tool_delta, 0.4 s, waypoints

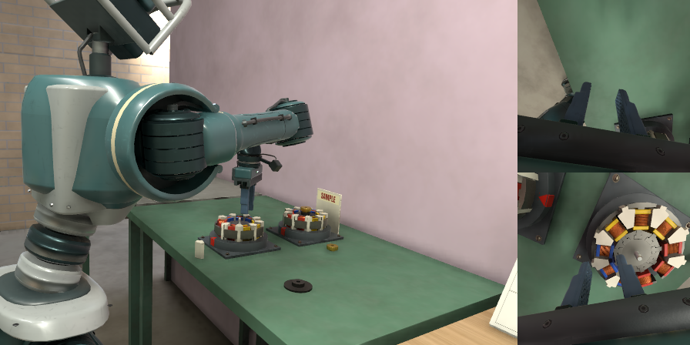R -18 291 1171, 0 100 2, -29 2 -96, 35. L -243 248 1309, 1 100 0, 99 -1 11, 35. Base. Camera 1206, 1 16 99, 100 -5 0

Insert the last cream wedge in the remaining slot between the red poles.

R594615487498500473504 L354538498501500547500 B500500500
